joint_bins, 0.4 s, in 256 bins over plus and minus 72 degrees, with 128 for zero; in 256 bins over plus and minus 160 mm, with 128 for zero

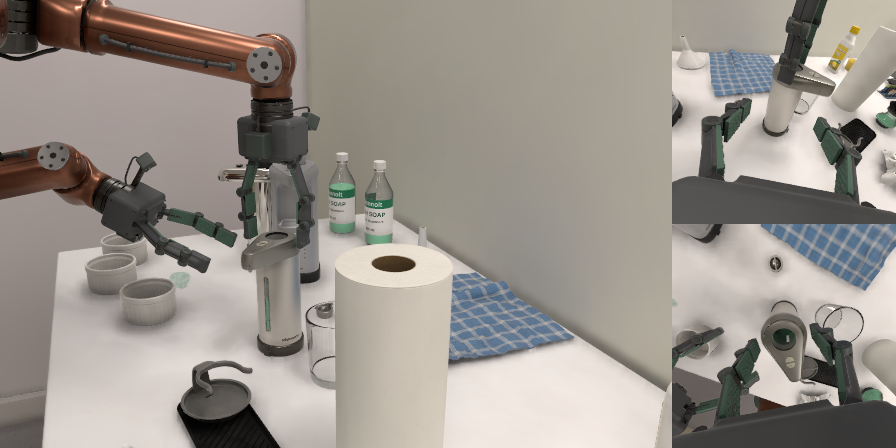R joints 106 -7 123 105 87 78 -62, 565 -401 205, 0 0 -100, -24 -97 0, 85. L joints 55 10 -54 80 85 -40 142, 566 -293 166, 0 -91 -41, -100 0 0, 103. Torso joints 529. Camera -337 -697 531, 93 20 -32, 21 -98 -1

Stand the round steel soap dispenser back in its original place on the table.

125 128 129 126 130 126 129 121 128 127 128 127 129 128 127 191 128
